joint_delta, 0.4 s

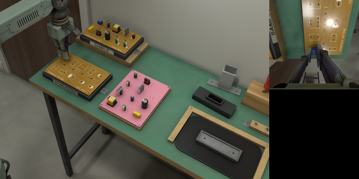R joints -74 104 89 71 77 96 79, 715 370 924, 0 0 -100, -98 -21 0, 14. Torso joints 618. Camera 250 -435 1728, 49 45 -75, 71 -71 4

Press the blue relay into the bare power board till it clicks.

R499498501503501498498493
